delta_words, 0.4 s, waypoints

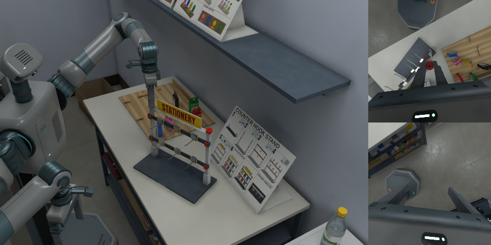R -362 985 723, 0 100 0, -12 0 -99, 128. L -150 913 1371, 0 100 0, -19 0 98, 26. Base. Camera 1999, 0 60 80, 100 0 0

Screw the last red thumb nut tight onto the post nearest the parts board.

R right 0 tipaway 0 L right 0 cw 60 close 12 B500500500
